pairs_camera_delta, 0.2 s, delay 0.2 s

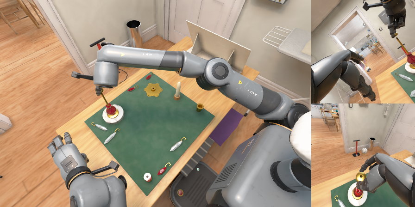R -248 -67 654, -42 55 72, 2 -79 61, 17, tips 17 22 124, 25 67 125, 6 45 64, -14 43 57. L -290 164 526, -39 11 92, 60 78 16, 96, tips 17 13 122, 29 -106 123, 6 -107 125, -18 -107 121. Camera 762, -3 -54 -84

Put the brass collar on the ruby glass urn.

R: position x=+2 y=+4 z=+1 rotation rx=+0.9 ry=-1.1 rz=+0.7 grip=-15 thumb thumb_x=+2 thumb_y=+11 thumb_z=-2 index index_x=-1 index_y=-11 index_z=-3 middle middle_x=+0 middle_y=+0 middle_z=+1 ring ring_x=+0 ring_y=+0 ring_z=+0 | L: position x=+0 y=+0 z=+0 thumb thumb_x=+0 thumb_y=+0 thumb_z=+0 index index_x=+0 index_y=+0 index_z=+0 middle middle_x=+0 middle_y=+0 middle_z=+0 ring ring_x=+0 ring_y=+0 ring_z=+0
